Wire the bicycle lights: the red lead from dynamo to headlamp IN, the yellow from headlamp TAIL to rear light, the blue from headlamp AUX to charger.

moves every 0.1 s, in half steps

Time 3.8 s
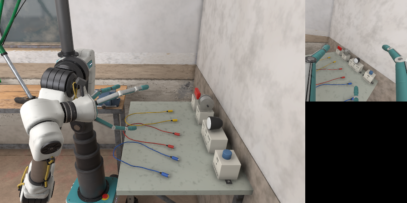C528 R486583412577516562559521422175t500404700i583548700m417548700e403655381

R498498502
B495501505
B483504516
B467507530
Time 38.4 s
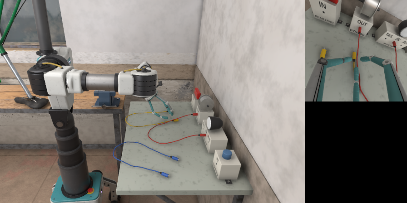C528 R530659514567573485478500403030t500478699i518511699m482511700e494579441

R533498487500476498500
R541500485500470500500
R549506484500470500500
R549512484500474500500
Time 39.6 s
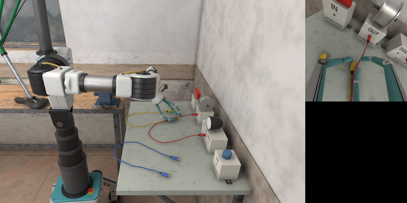C528 R540664518569573500500500400030t500478699i518511699m482511700e494579435

R492484523m499499500
R489472507500498500500
R475458488500492500500
R458452475500482500500
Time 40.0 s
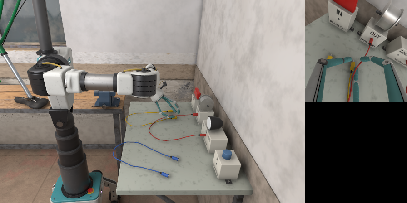C528 R538660521569573501501500400030t500478699i518511699m481511700e494577436

R445452468500470500500
R443454466500464500500
R450464472500466500500
R460472479500472500500
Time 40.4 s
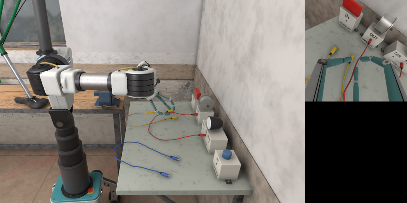C528 R529653516568572513520500402030t500478699i518511699m481510700e491571423

R475482488
hold
R494496502
hold
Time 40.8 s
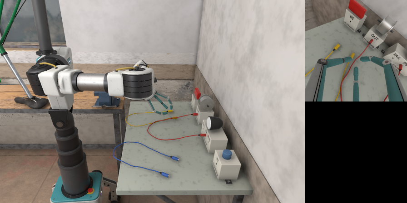C528 R526651514566573518527500404030t500478699i518511699m481510700e490569418

hold
hold
R502504506500502500500
R509512513500508500500
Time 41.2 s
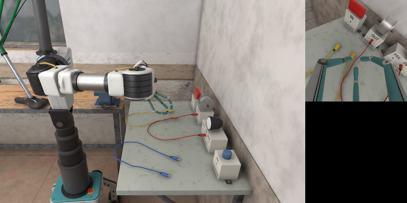C528 R527651515566573518526500403030t500478699i518511699m481510700e490569418

R518522523500516500500
R526530530500524498500
R531536532498528498500
R529540532500528500500
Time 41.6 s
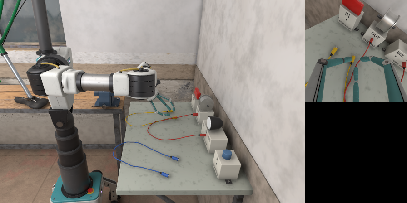C528 R532657519568573508512500401030t500478699i518511699m481510700e493574428

R522538524500522500500
R513536515
R506528502
R503522492
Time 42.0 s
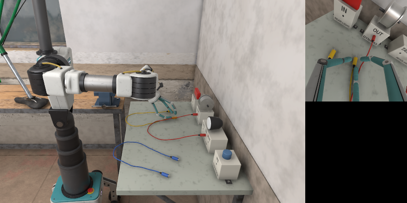C528 R534663520569573503505500400030t500478699i518511699m481510700e494579435

R501516488
R501512490
R500512496
R498514500
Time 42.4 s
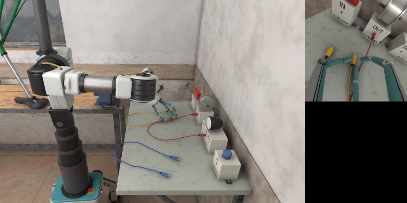C528 R535665519569572503505500400029t500478699i518511699m482510699e493580433

R496516502
R496516502m498501501
Rm495501502
Rm491501503
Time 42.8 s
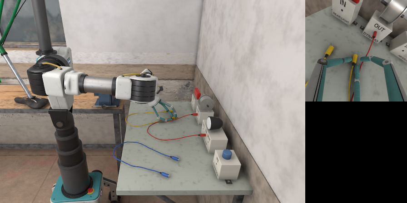C528 R535667519569572503505500400025t500478699i518511699m490509697e493581434

R500506502m488502503
Rm486502504
Rm484503504
Rm482503505
R500508502t500504500i496498500m495498503
R500512502m497498502
R502516502t500504500i496498500m498497502
